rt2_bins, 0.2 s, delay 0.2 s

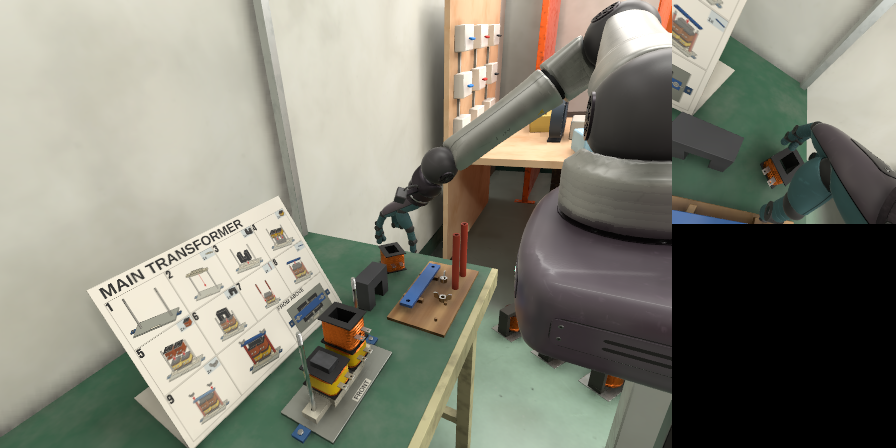R 472 -256 105, -1 2 -100, 98 -21 -1, 83, tips 15 -3 125, 24 96 126, 7 96 125, -10 40 66, -22 39 60. Base. Camera 111 461 539, 55 -73 -42, -82 -55 -12

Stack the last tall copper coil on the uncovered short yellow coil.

0 133 122 124 127 128 110 34 128 128 128 128 128 128 128 128 128 128 128 128 128 128 128 128 128 128
